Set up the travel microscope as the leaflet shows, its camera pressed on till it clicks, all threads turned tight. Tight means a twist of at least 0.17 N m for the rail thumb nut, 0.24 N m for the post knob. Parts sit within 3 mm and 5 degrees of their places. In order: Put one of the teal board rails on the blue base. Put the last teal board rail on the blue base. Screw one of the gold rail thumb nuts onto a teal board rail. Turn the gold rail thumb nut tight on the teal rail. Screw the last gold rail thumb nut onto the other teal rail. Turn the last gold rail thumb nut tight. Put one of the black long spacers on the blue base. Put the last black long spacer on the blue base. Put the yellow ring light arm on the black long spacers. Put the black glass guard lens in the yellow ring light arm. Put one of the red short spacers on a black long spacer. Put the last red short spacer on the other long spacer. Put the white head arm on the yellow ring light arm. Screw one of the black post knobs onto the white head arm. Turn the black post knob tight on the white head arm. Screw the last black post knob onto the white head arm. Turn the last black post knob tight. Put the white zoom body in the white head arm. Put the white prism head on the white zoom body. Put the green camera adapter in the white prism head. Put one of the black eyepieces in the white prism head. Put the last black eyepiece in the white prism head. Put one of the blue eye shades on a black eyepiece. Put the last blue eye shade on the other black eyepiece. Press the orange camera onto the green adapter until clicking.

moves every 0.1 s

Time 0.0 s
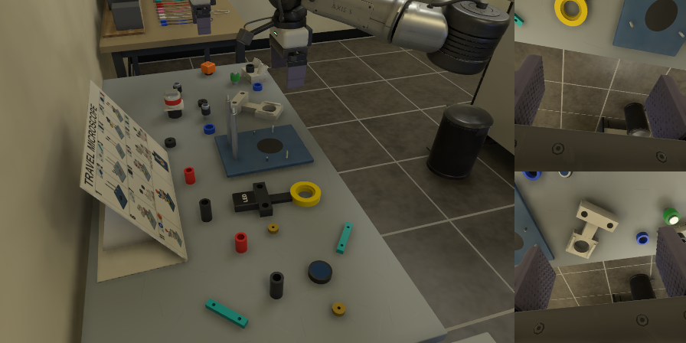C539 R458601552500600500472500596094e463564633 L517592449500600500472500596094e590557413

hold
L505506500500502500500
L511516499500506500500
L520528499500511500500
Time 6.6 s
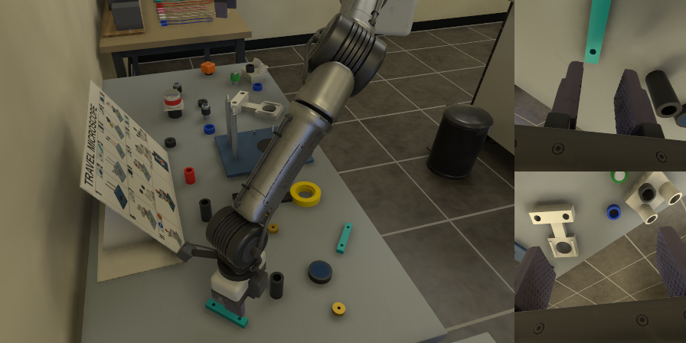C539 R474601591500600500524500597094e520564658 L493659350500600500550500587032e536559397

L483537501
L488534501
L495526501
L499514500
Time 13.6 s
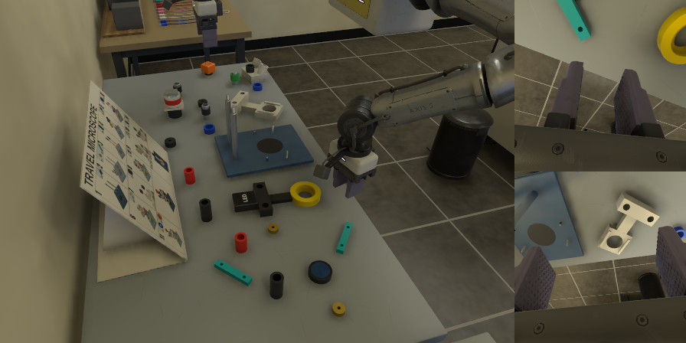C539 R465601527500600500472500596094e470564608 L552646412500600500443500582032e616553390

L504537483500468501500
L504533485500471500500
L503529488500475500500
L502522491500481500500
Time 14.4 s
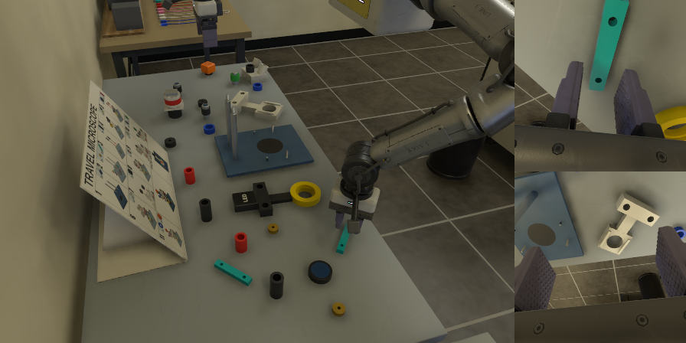C539 R465601527500600500472500596094e470564608 L554664403500600500408500540032e611561390

hold
hold
L499508498
L499515497
L499518498
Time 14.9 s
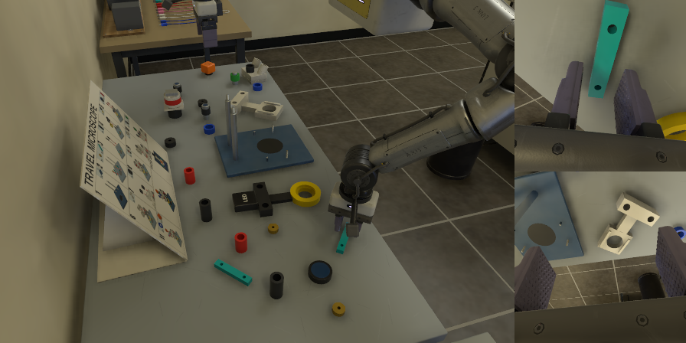C539 R465601527500600500472500596094e470564608 L554667403500600500409500540032e610563390

L499515499
L500509499
L500503500
hold
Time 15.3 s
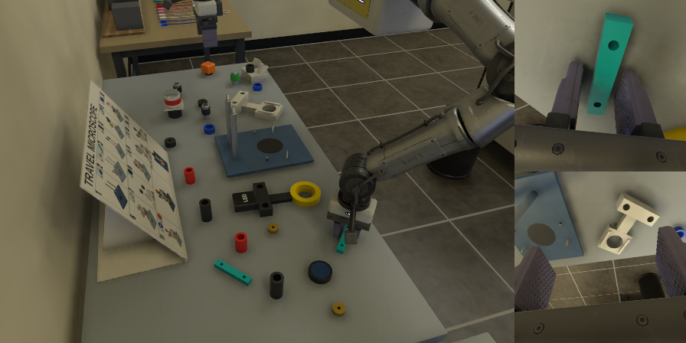C539 R465601527500600500472500596094e470564608 L553671402500600500409500540032e609566390

hold
hold
L500500500500500500468
hold
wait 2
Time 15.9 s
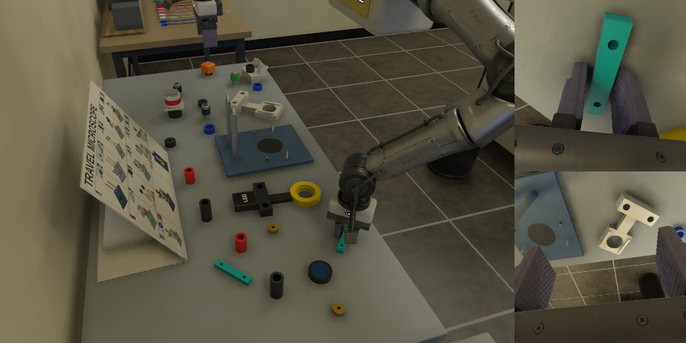C539 R465601527500600500472500596094e470564608 L553671402500600500409500541025e609566390

hold
hold
hold
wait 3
L498489502500501500500
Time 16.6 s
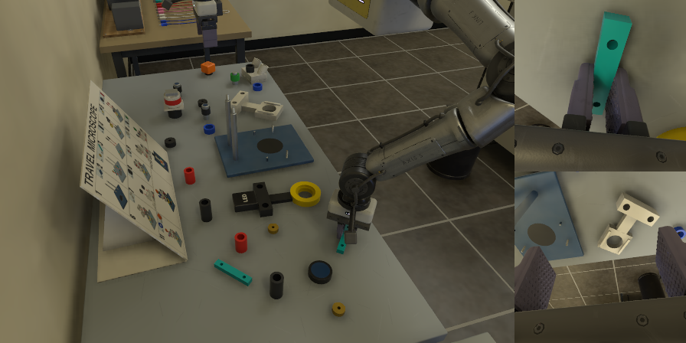C539 R465601527500600500472500596094e470564608 L553671403500600500409500540015e609566390

L496479508500503500500
L488479523500509500500
L481487539500514500500
L476492549500517500500
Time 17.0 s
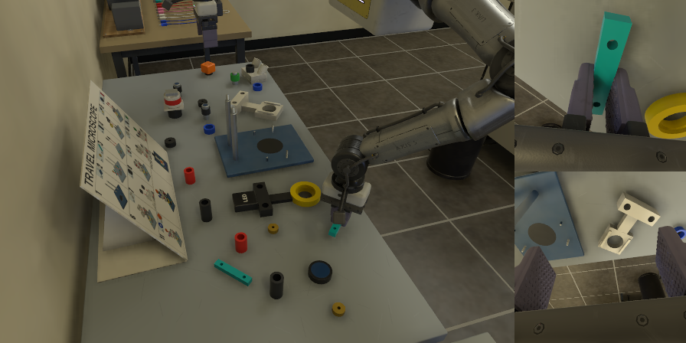C539 R465601527500600500472500596094e470564608 L549664411500600500414500551015e608565390

L475493551500518500500e476520501
L475494549500518500500e470522503
L475493549500518500500
L476494550500518500500
